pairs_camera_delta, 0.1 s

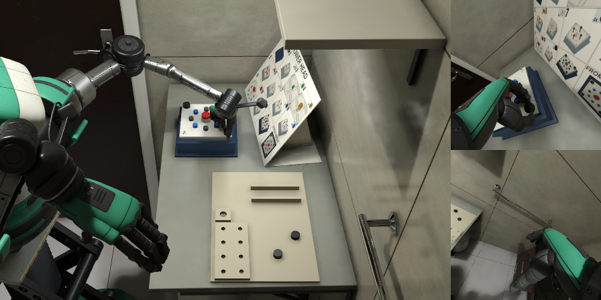R -150 139 733, -1 72 69, 98 14 -13, 96, tips 15 -12 123, 21 106 124, 4 106 125, -13 107 122, -28 104 102. L 7 -68 1608, -2 72 70, 15 69 -71, 32, tips 15 -23 124, 24 -71 125, 6 -71 125, -10 -40 66, -21 -39 59. Base. Camera 1154, 1 -72 -69

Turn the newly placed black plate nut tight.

R: position x=+0 y=+0 z=+0 thumb thumb_x=+0 thumb_y=+0 thumb_z=+0 | L: position x=+0 y=+2 z=+0 grip=-6 thumb thumb_x=+0 thumb_y=-4 thumb_z=+0 index index_x=+0 index_y=+5 index_z=+0 middle middle_x=+0 middle_y=+4 middle_z=+0 ring ring_x=+0 ring_y=+0 ring_z=+0 little little_x=+0 little_y=+0 little_z=+0 | base forward=+0 left=+0 turn_left=+0.0
